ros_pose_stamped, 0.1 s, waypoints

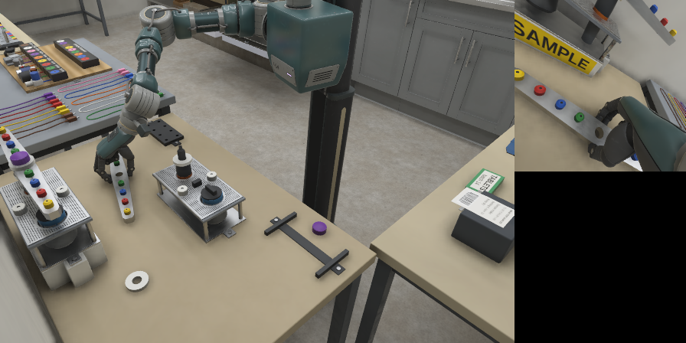R 626 13 815, -1 0 -100, 100 -7 -1, 37, tips 15 21 124, 23 73 125, 6 73 125, -10 40 60, -21 40 54. Base. Camera 666 937 1458, -36 -71 -60, -89 46 -1
pose: {position: {x: 0.6263, y: 0.0132, z: 0.8150}, orientation: {x: -0.732, y: -0.681, z: 0.003, w: 0.003}}
gripper: {position: 0.0370}
thumb: {thumb_x: 0.0151, thumb_y: 0.0207, thumb_z: 0.1241}
index: {index_x: 0.0233, index_y: 0.0727, index_z: 0.1252}
middle: {middle_x: 0.0060, middle_y: 0.0726, middle_z: 0.1248}
ring: {ring_x: -0.0096, ring_y: 0.0400, ring_z: 0.0599}
little: {little_x: -0.0211, little_y: 0.0396, little_z: 0.0543}
base: {forward: 0.0000, left: 0.0000, turn_left: 0.000}

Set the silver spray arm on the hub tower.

pose: {position: {x: 0.6265, y: 0.0135, z: 0.8148}, orientation: {x: -0.732, y: -0.682, z: 0.004, w: 0.001}}
gripper: {position: 0.0220}
thumb: {thumb_x: 0.0162, thumb_y: 0.0377, thumb_z: 0.1202}
index: {index_x: 0.0233, index_y: 0.0643, index_z: 0.1234}
middle: {middle_x: 0.0055, middle_y: 0.0633, middle_z: 0.1220}
ring: {ring_x: -0.0098, ring_y: 0.0402, ring_z: 0.0593}
little: {little_x: -0.0206, little_y: 0.0395, little_z: 0.0535}
